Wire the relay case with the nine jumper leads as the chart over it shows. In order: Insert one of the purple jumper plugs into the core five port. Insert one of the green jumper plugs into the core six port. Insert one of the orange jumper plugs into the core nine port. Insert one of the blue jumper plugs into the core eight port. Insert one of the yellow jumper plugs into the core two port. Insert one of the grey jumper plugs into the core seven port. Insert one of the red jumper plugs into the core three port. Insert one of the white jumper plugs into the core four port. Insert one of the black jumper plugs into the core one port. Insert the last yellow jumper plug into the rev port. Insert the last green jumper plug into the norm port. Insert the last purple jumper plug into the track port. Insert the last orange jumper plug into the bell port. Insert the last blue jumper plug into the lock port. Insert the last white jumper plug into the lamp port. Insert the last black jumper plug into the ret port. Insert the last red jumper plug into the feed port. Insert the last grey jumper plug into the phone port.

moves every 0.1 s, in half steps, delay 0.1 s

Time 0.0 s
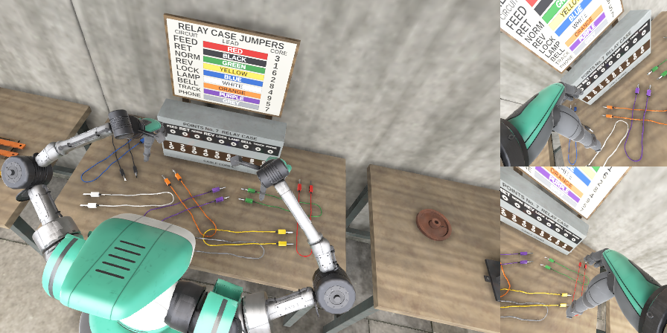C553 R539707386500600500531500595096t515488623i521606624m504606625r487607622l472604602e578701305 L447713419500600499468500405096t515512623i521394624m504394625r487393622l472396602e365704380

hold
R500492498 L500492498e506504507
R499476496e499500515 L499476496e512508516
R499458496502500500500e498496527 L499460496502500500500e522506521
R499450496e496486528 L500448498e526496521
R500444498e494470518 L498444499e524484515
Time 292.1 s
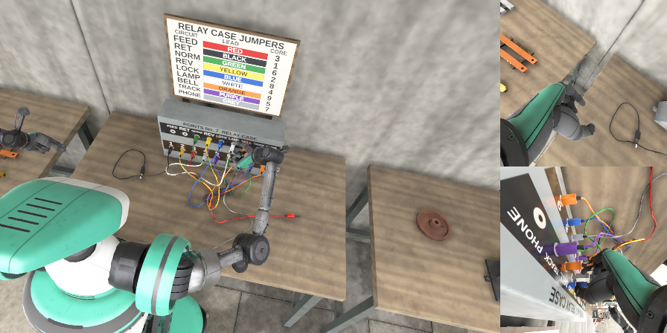C553 R516751456438513577487595473014t515528624i515570626m507544574r490540566l478539560e530746347 L346760447573567511554452430027t515483625i516424625m506457574r490460566l479461560e307748347

R491522496i501487497
R488520480i501489497
R488508468
R493490473i500499500
R498476488i499502501
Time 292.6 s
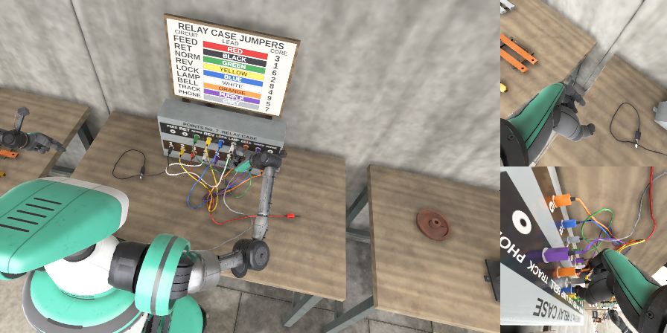C553 R514755451438513577487596474007t515528624i516557623m507544574r490540566l478539560e532749341 L346760447573567511554452431027t515483625i516424625m506457574r490460566l479461560e307748347

R501478506i499503501
R503488516i500502500
R504494520
R504494524
R503494530
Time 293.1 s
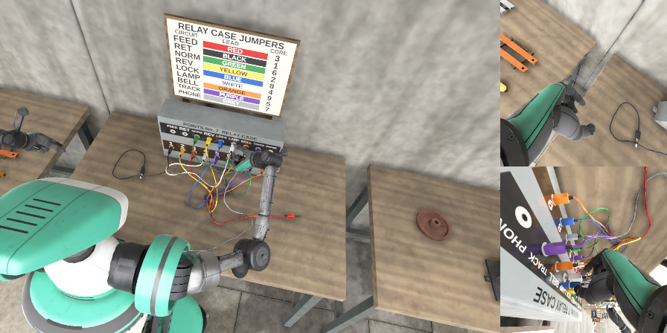C553 R514751452437513577487595473013t515528624i515567626m507544575r490540566l478539560e531747343 L346760447573567511554452430027t515483625i516424625m506457574r490460566l479461560e307748347

R504494534i501492499
Ri501490499
R496494511i501489498
Ri501489498
Ri501488498
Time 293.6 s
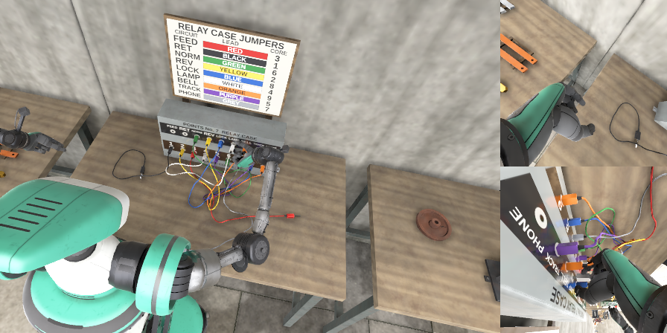C553 R516751456438513577487595473014t515528624i515570626m507544575r490540566l478539560e530746347 L346760447573567511554452431027t515483625i516424625m506457574r490460566l479461560e307748347

R495496505
R492508501i501487497
R489520494i502487497
R487518474i502489497
R486506458
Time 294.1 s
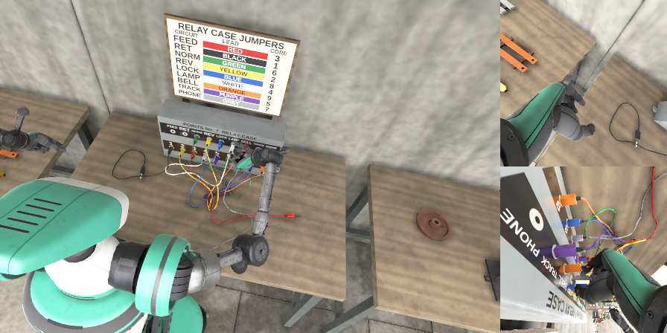C553 R515753455438513577487596474010t515528624i515562625m507544574r490540566l478539560e530747346 L346760447573567511554452430027t515483625i516424625m506457574r491460566l479461560e307748347

R491490463i500499500
R497478484i499501500
R503482506i499506502
R503490516i499508502
R504496524
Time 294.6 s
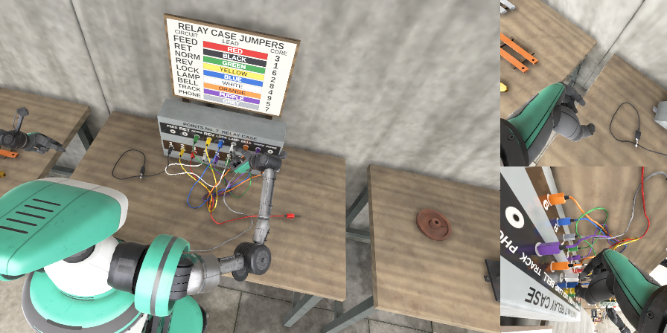C553 R514751450438512577487596474008t515528624i516558624m507544575r490540566l478539560e532748341 L345760447573567511554452430027t515483625i516424625m506457574r490460566l479461560e307748346

R505494530i499505501
R505496540
R506500546
R504504544i501496500
Ri501492499
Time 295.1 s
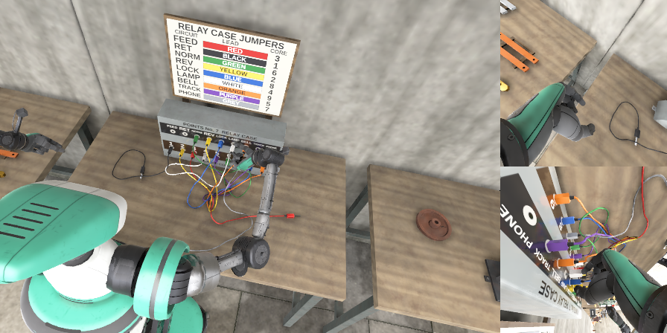C553 R515749452436513576487595472015t515528624i514572626m507544575r490540566l478539560e531746346 L346759445573567511554453430027t515483625i516424625m506457574r490460566l479461560e307748347

Ri502490499
Ri502488498
Ri503486498
R501508538i503485498
R501504536i503483498
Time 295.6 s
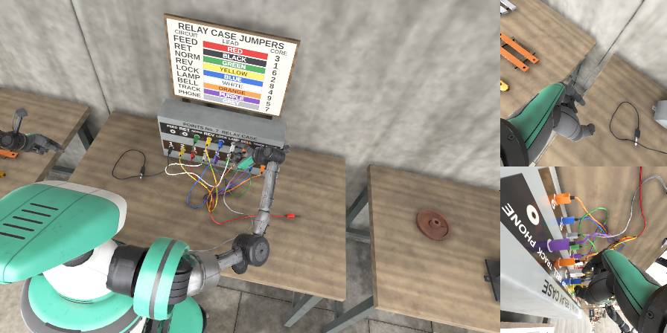C553 R515749452436515575487595470016t515528624i514573626m507544575r490540566l478539560e531745347 L345759445573567511554453430027t515483625i516424625m506457574r490460566l479461560e307748347

R501502536i503482497
Ri504480496
Ri503484496
hold
R500502520t500497500i503487497 L500502502
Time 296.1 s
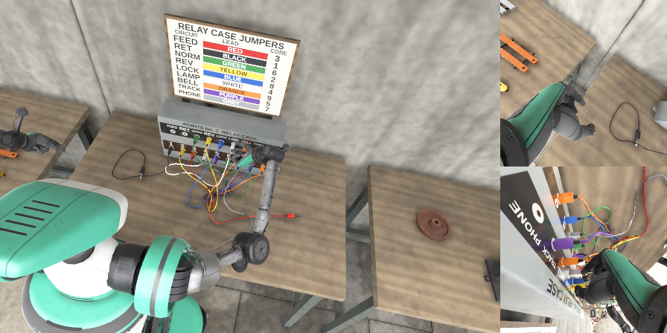C553 R515749454436514576487595471013t515528624i514568626m507544574r490540566l478539560e530745348 L345759446573567511554452430027t515483625i516424625m506457574r490460566l479461560e307748347

R502502502502502502500t500491500i503494497 L497502484
R506502477500500500500t500490500i503497498e518504466 L493502461
R516490442500500500500i502500498 L488500433
R523478413500498500500i499510501 L485494415
R521468405503492493500i498511502 L487492417
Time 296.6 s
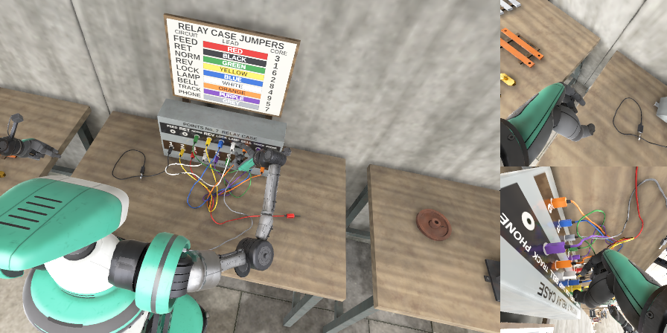C553 R517748447437515576486595471022t515518624i517565624m507544574r490540566l478539560e534745342 L343760437573567511554452431027t515483625i516424625m506457574r490460566l479461560e308752339

R513472414503486485500 L489494437
R512488443502480477500i499504501 L494500469
R517504470503474473500
R519512484505470471500i500501500
R519514484507472470500 L500500502
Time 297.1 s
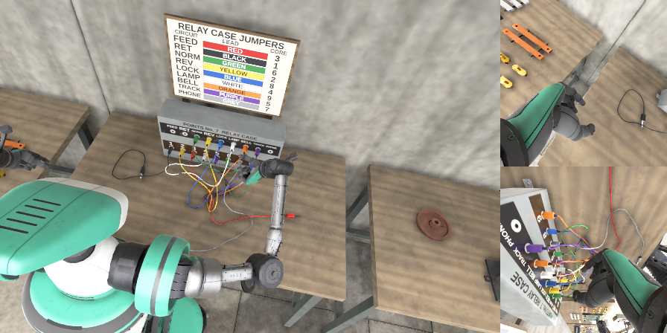C553 R521745431429524566507596473027t515517624i515576626m507544574r490540566l478539560e540742329 L342759426573567511554452430027t515483625i516424625m506457574r490460566l479461560e312757329

R519512482509474470500
R519512480509474470500
R519514480509474470500
R519514482511474470500
R517514483511474472500
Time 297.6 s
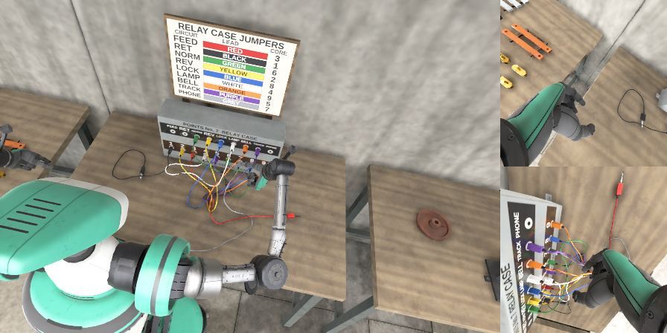C553 R526749425423539551537592486028t515517624i515576626m507544574r490540566l478539560e542739326 L342759426573567511554452430027t515483625i516424625m506457574r490460566l479461560e312757329

R517512483513474471500
R517514481515476471500
R517514481515476471500
R517514481517476470500
R517514481517476472500
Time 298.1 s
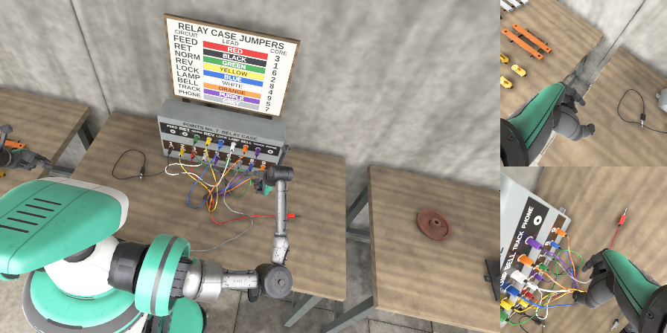C553 R531753420425553539560580508028t515517624i515576626m507544574r490540566l478539560e545736319 L342759426573567511554452430027t515483625i516424625m506457574r490460566l479461560e312757330

R516514479519478472500
R518514478520478474500
R516514479522478474500
R517516481522478476500
R513514481520480478500
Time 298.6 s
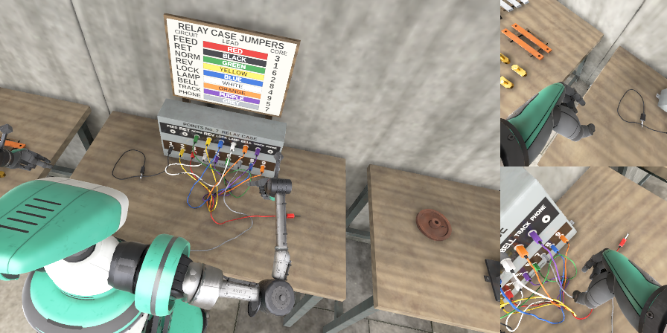C553 R535757415431564536573559534028t515517624i515576626m507544574r490540566l478539560e546734307 L342759426574567511554452430027t515483625i516424625m506457574r490460566l479461560e312757330

R511512484515486483500
R506506491508492490500
hold
hold
hold
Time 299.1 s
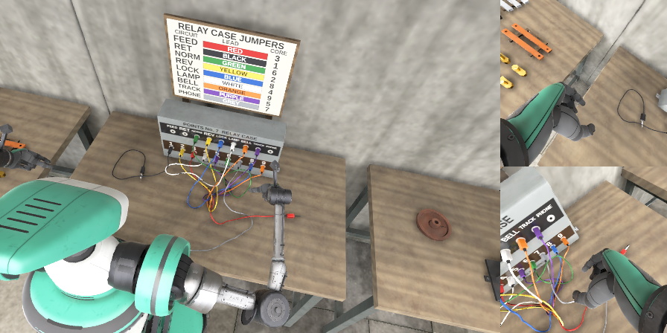C553 R537760412435567536575548546028t515517624i515576626m507544574r490540566l478539560e542740301 L342759426573567511554452430027t515483625i516424625m506457574r490460566l479461560e312757330

hold
hold
L504498499
R500500500
L502500500
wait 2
B500500499
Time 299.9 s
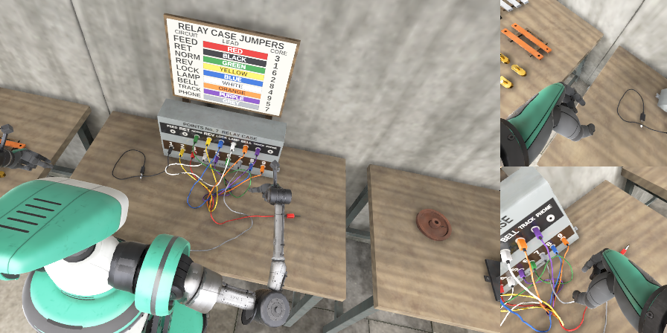C553 R537760412435567536575548546028t515517624i515576626m507544574r490540566l478539560e542740302 L342759426573567511554452430027t515483625i516424625m506457574r490460566l479461560e312757330

B500500491
B500500477
B500501460
B499501445
B499501434
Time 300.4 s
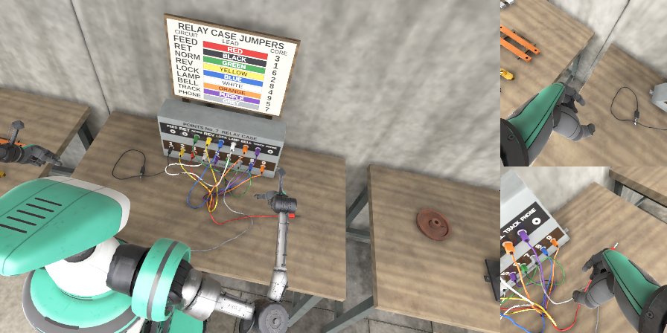C553 R546760400439567542579548538028t515517624i515576626m507544574r490540566l478539560e540740289 L354759433574567503546452425027t515483625i516424625m506457574r490460566l479461560e314757340

B499501428
B499502428
B499502431
B500501439
B500501450
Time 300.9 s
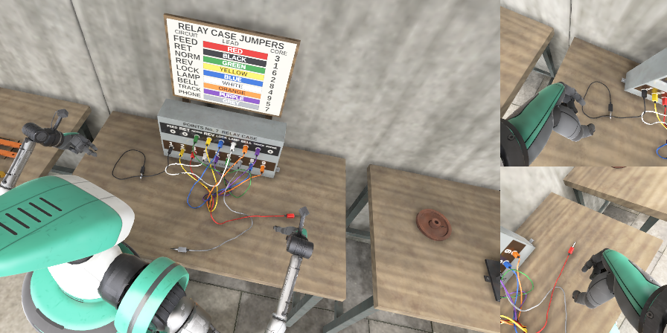C553 R562760369450567555585548519028t515517624i515576626m507544574r490540566l478539560e532740265 L381759445573567487529452417027t515483625i516424625m506457574r490460566l479461560e320757361

B500501466
B500501483
hold
hold
hold
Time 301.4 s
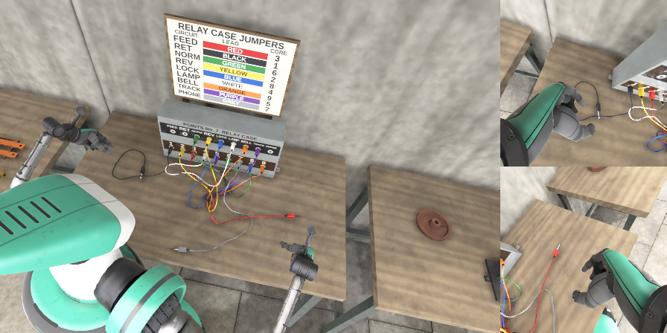C553 R565760358454567559587548512028t515517624i515576626m507544574r490540566l478539560e526740254 L392759448572567480521452415027t515483625i516424625m506457574r491460566l479461560e325757372

hold
L504498499503510501500
L507500500506522501500
L510502501508532502500
L513504501510538501500
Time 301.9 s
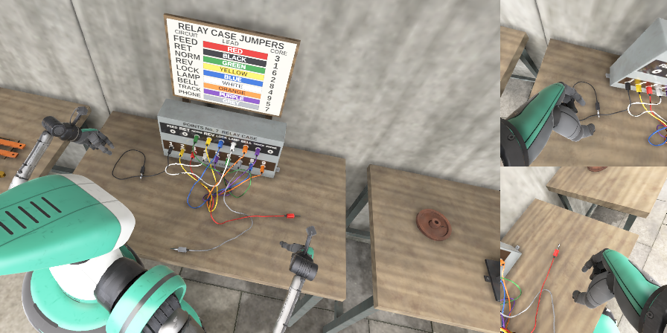C553 R565760358454567559587548512028t515517624i515576626m507544574r490540566l478539560e526740254 L393759448569568475513454412027t515483625i516424625m506457574r490460566l479461560e325757373

L516506502510540501500
L514512500510538501500
L514514500511538498500
L517518501511538498500
L519522499511540498500
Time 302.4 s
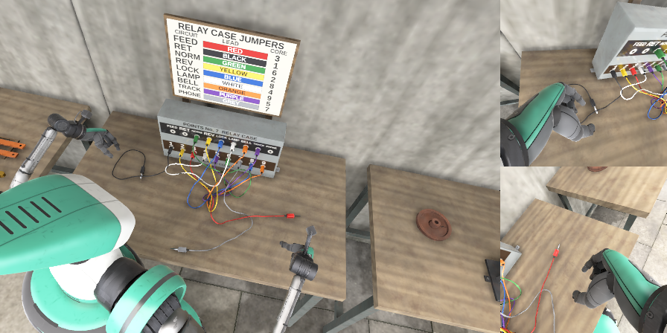C553 R565760358454567559587548512028t515517624i515576626m507544574r490540566l478539560e526740254 L396761447558571460482463409027t515483625i516424625m506457574r490460566l479461560e326755377

L521524498511540498500
L521526498511538495500
L522528500510538493500
L521528498508538494500
L522528500508538494500
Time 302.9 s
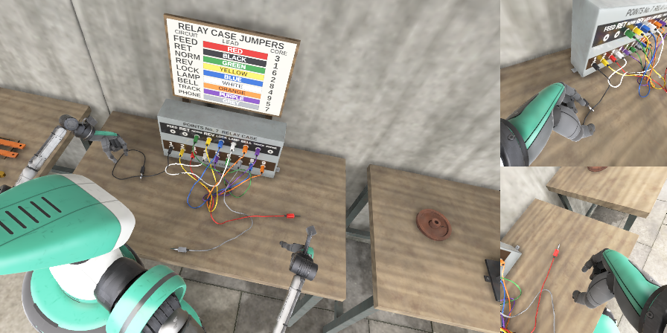C553 R565760358454567559587548512028t515517624i515576626m507544574r490540566l478539560e526740254 L401769446544573448450472418027t515483625i516424625m506457574r490460566l479461560e328754381

L520528501508538494500
L520528501509538492500
L518524502509538492500
L519520504506540491500
L517516508506540491500
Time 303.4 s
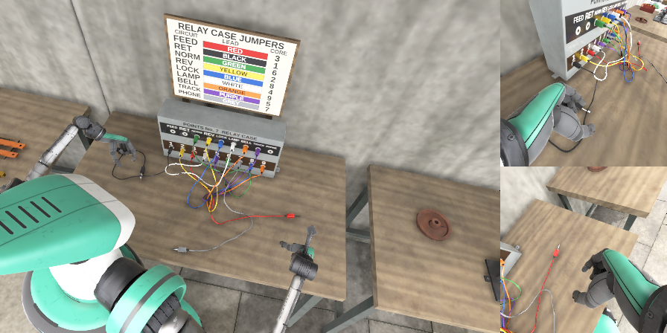C553 R565760358454567559587548512028t515517624i515576626m507544574r490540566l478539560e526740254 L405776446530575441424481438027t515483625i516424625m506457574r490460566l479461560e332754388

L517514511506538491500
L516512513506538491500
L518508517505538489500
L518502519503538491500
L514500522503538491500
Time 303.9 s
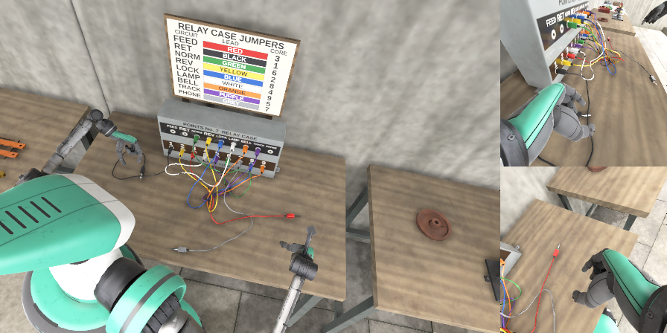C553 R565760358454567559587548512028t515517624i515576626m507544574r490540566l478539560e526740254 L409779449515576437406491467027t515483625i516424625m506457574r490460566l479461560e342753399

L513502523502538489500
L514508522502538489500
L516528520502532492500e553476539
L514546517501522494500e546480529
L508546512501512497500
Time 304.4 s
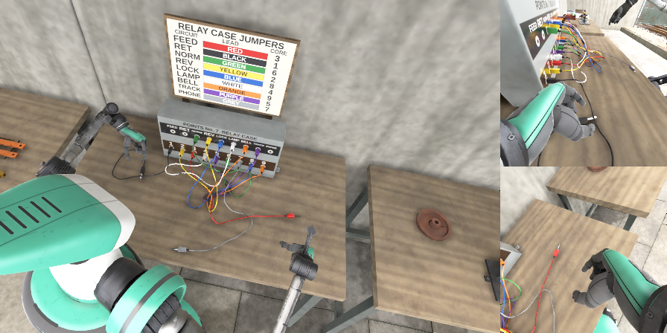C553 R565760358454567559587548512028t515517624i515576626m507544574r490540566l478539560e526740254 L412783455500576435400499498027t515483625i516424625m506457574r490460566l479461560e357749410

L505532504
L502518499
L502506499
hold
hold
hold
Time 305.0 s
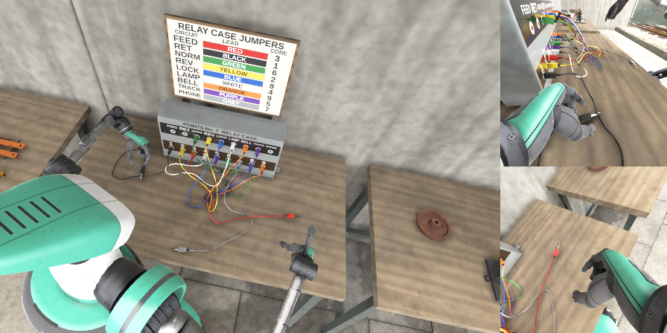C553 R565760358454567559587548512028t515517624i515576626m507544574r490540566l478539560e526740254 L413789456499577436400500501027t515483625i516424625m506457574r490460566l479461560e362748412

L510522501500498500500t500493500i500504501
L520542501499498498500t500487500i500510501
L518550502499498498500t500487499i500511500
L509542503t500488500i500513500
L503526501t500497499i500504499
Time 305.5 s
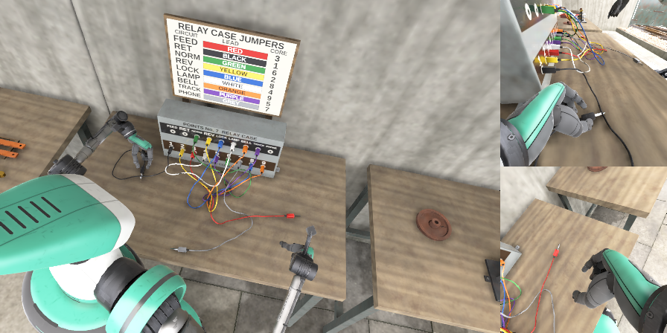C553 R565760358454567559587548512028t515517624i515576626m507544574r490540566l478539560e526740254 L416797456500576435400500500010t515471624i516434626m506457574r490460566l479461560e366749413

L501510497t500492498i501509498m500500498r500500498l500500498
Lt499499500i500504500m500500501r499500500l501500500
Lt500498499i500503499
Lt501491497i501510496m500500499r500500499l500500499
Lt502483494i503516493m500500497r500500497l500500497
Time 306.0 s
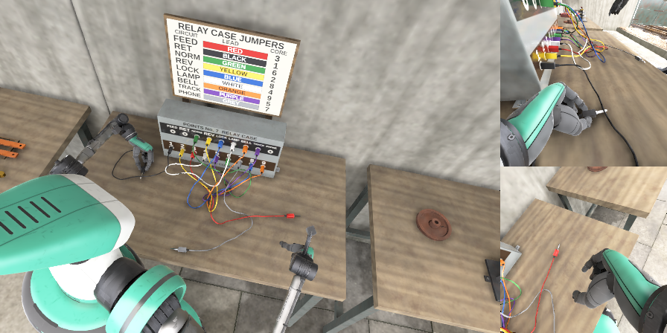C553 R565760358454567559587548512028t515517624i515576626m507544574r490540566l478539560e526740254 L417799456500576436400500500004t515467624i516440625m506457574r490460566l479461559e368750413

L498500501t502482494i503516494
Lm500500497r500500497l501499497
Lm500500497r500500497
Li502516494m500500497l501499498
Lm500500497r500500497l500500498
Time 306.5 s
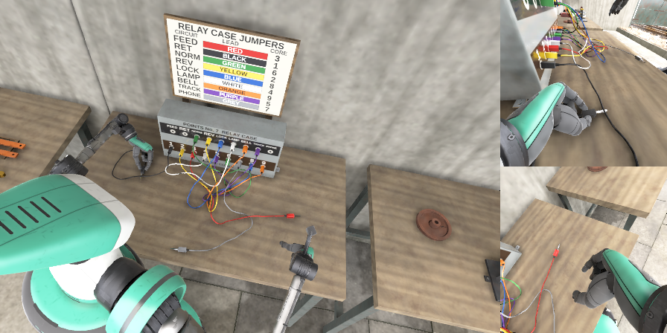C553 R565760358454567559587548512028t515517624i515576626m507544574r490540566l478539560e526740254 L416799456500576436400500500002t515465624i516441625m506456570r490460561l479460555e368750413

hold
L500494500m500500497r500499497l500500498
L500470500
L499444498m500500497l500499498
L496422498
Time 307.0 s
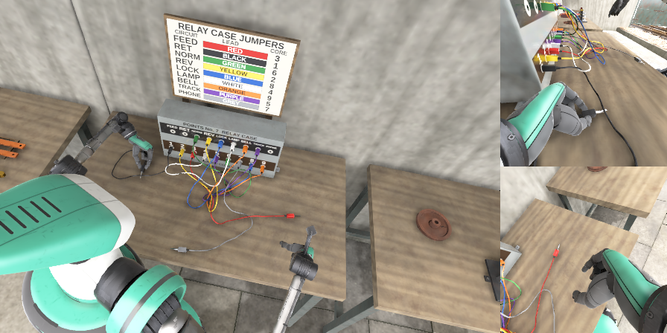C553 R565760358454567559587548512028t515517624i515576626m507544574r490540566l478539560e526740254 L416795456500576436400500500002t515465624i516441624m506456566r490459558l479460552e367749413

L497416495501496502500m500499498r500499499
L511428488500484507500
L529450478499472513500
L543468474498466516500m500499499r499499499l500499500
L547480473497464517500
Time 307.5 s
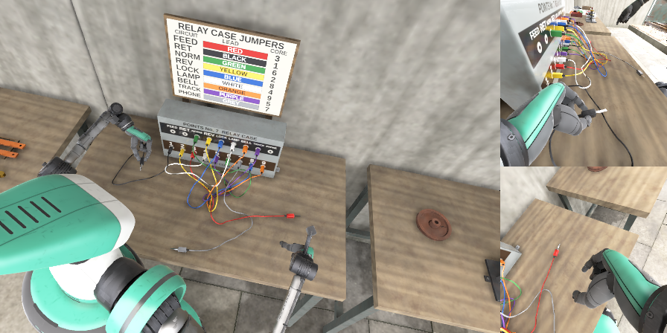C553 R565760358454567559587548512028t515517624i515576626m507544574r490540566l478539560e526740254 L421778453505577436402493484002t515465624i516441624m507455563r490458556l478459551e357751409

L547486473496462515500e471510481
L547486473494462516500
L547486473494462516500
L547486473493462514500
L547486473493460514500
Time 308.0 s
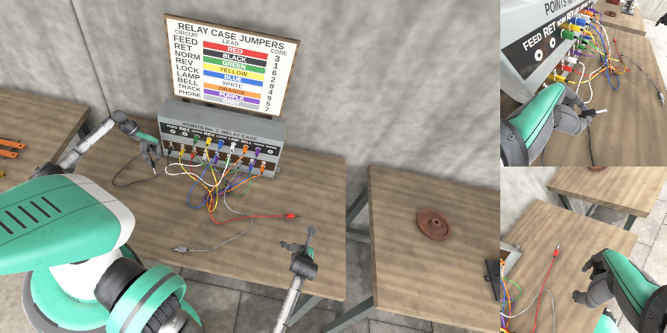C553 R565760358454567559587548512028t515517624i515576626m507544574r490540566l478539560e526740254 L433775446514575436412480457003t515465624i516441624m507455563r490458556l478458551e352752406

L545486474490460514500
L540486478490462514500
L536486478489462512500
L530486480489462512500
L525486483488462511500
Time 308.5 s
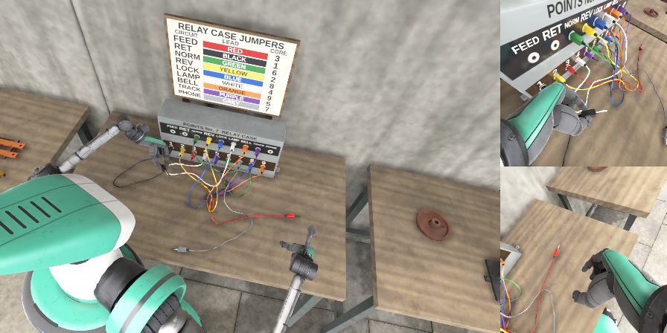C553 R565760358454567559587548512028t515517624i515576626m507544574r490540566l478539560e526740254 L444771440527572436434465433003t515465624i516441624m507455563r490458556l478458551e351753405

L520486487485462510500
L516486487485462510500
L509488489485462510500
L503486491484464508500
L497486492483464507500
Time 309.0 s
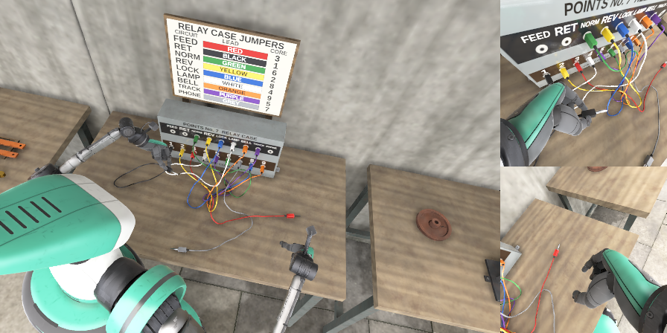C553 R565760358454567559587548512028t515517624i515576626m507544574r490540566l478539560e526740254 L449768437541567439463451421003t515465624i516441624m507455563r490458556l478458551e351753405

L494486494483464507500
L491488497482464505500
L486488497482464505500
L483488499482464502500
L483486499481464501500
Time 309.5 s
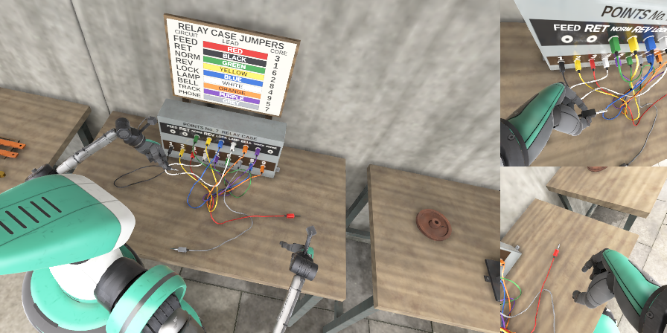C553 R565760358454567559587548512028t515517624i515576626m507544574r490540566l478539560e526740254 L447764436557560444491437423003t515465624i516441624m507455563r490458556l478458551e349753404

L482488498481464501500
L483486497481464501500
L483488497482464498500
L485486496481464496500
L483488497482464495500
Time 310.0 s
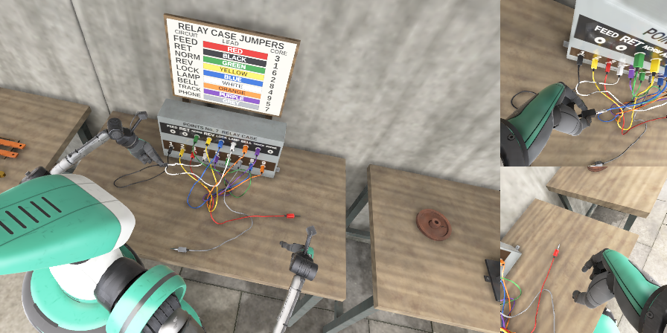C553 R565760358454567559587548512028t515517624i515576626m507544574r490540566l478539560e526740254 L443760436574551456514425435003t515465624i516441625m507455563r490458556l478458551e345754401

L483488497482464495500
L485488496484464494500
L485488496483464492500
L485488496483464489500
L485488496483464489500
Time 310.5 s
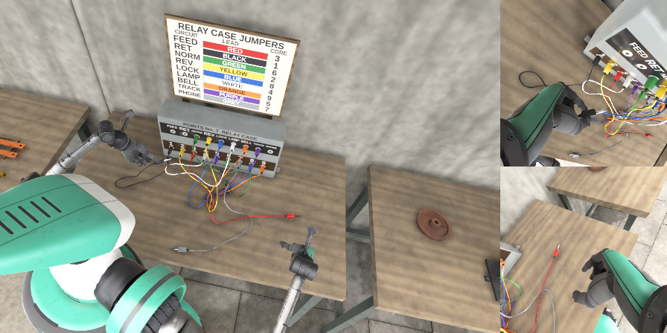C553 R565760358454567559587548512028t515517624i515576626m507544574r490540566l478539560e526740254 L440757436588542476527415454003t515465624i516441625m507455563r490458556l478458551e342756396

L487488494485464488500
L487488494485464488500
L487490494487464487500
L487490494487464487500
L488490493489468488500
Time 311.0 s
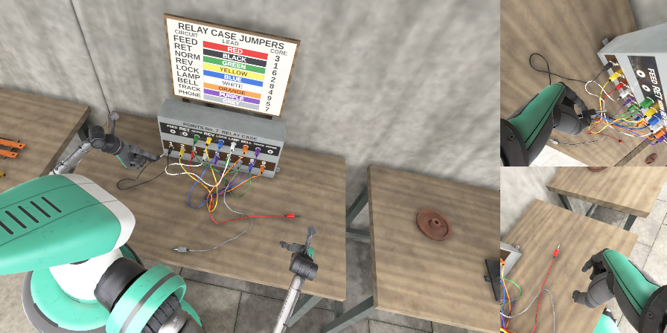C553 R565760358454567559587548512028t515517624i515576626m507544574r490540566l478539560e526740254 L437754435595530501529408476003t515465624i516441625m507455563r490458556l478458551e340761389

L492492496493476490500
L494494499497486495500
hold
hold
hold
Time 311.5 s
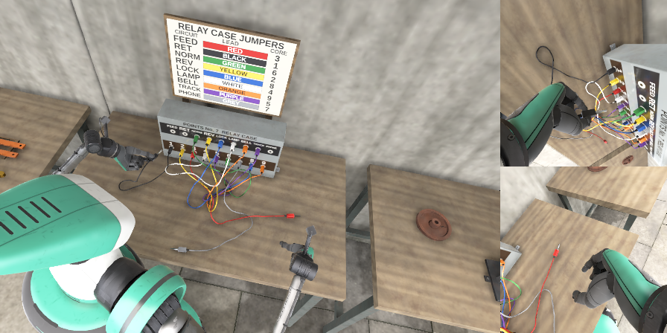C553 R565760358454567559587548512028t515517624i515576626m507544574r490540566l478539560e526740254 L435752435596525514527405484003t515465624i516441625m507455563r490458556l478458551e340764385

B500498502
B502491507
L502500499 B504480516
B507468525
B509459533
B512451539
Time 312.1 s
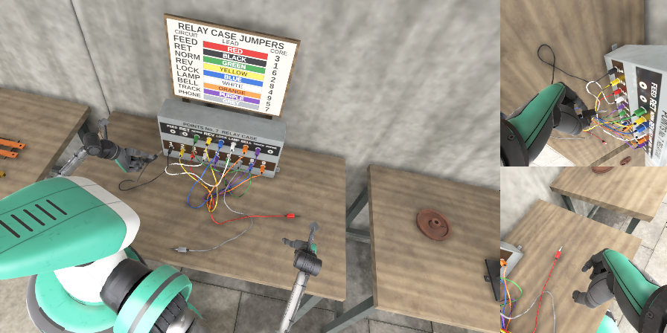C553 R569759361452567557586548516028t515517624i515576626m507544574r490540566l478539560e535740256 L436752434595525517527405486003t515465624i516441625m507455563r490458556l478458551e344764379

B514444544
B515439548
B515437551
B516437552
B516438551
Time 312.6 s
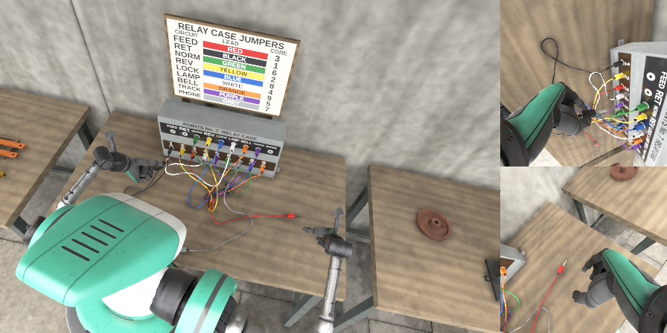C553 R589760375444567548583548529028t515517624i515576626m507544574r490540566l478539560e571740266 L446752425591525532530405490003t515465624i516441625m507455563r490458556l478458551e363764357

B515440548
B513445544
B511452539
B509460533
B507469525
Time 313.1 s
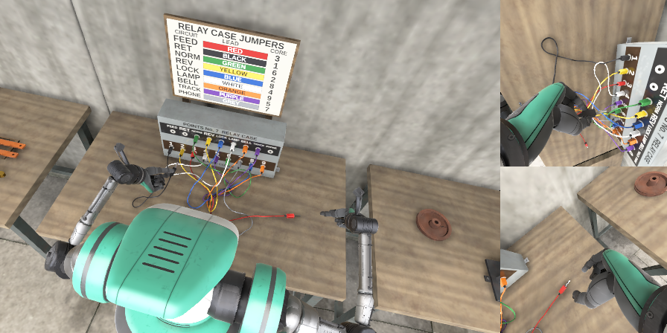C553 R606760393436567538576549542028t515517624i515576626m507544574r490540566l478539560e605740282 L457752419585525547531405495003t515465624i516441625m507455563r490458556l478458551e385764338

B505480516
B502491507
hold
hold
hold
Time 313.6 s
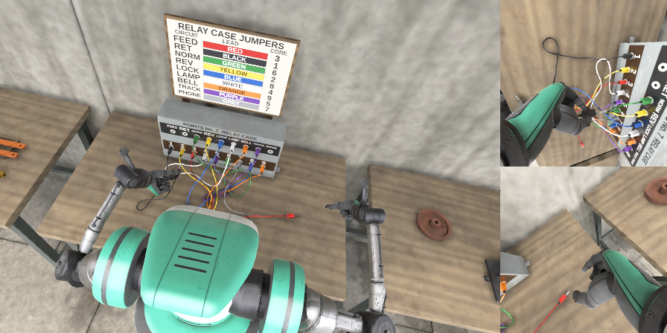C553 R610760399434567535574549546028t515517624i515576626m507544575r490540566l478539560e616740288 L460752417582525551531405497003t515465624i516441625m507455563r490458556l478458551e393764333

Lt503483494r500499500
hold
hold
hold
hold
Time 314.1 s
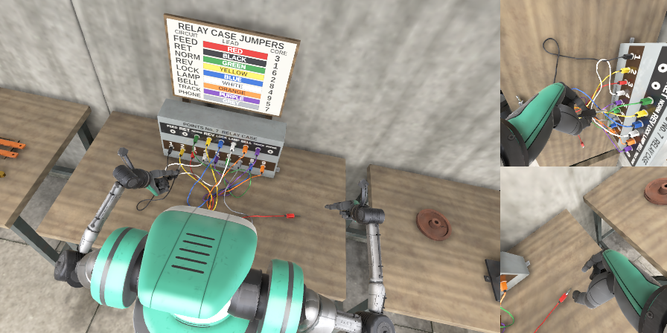C553 R610760399435567535574548546028t515517624i515576626m507544574r490540566l478539560e616740288 L460752417582525551531405497003t516465624i516441625m507455563r490457556l478458551e393764333

L497500529
L495502562
L494504590
L491506601500500498500
L492506603
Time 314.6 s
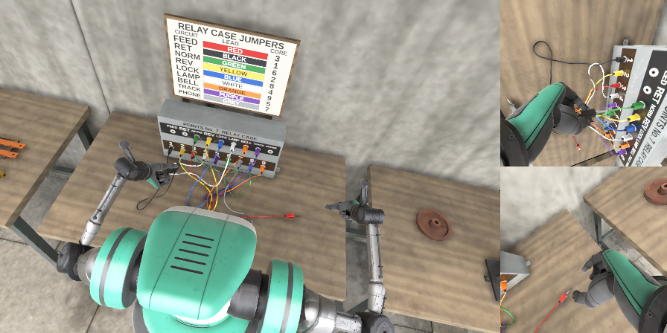C553 R610760399435567535574548546028t515517624i515576626m507544574r490540566l478539560e616740288 L459752428582525551531405497003t516465624i516441625m507455563r490457556l478458551e394762340

L495506596
L498508584
L502510571
L505508550
L505506530
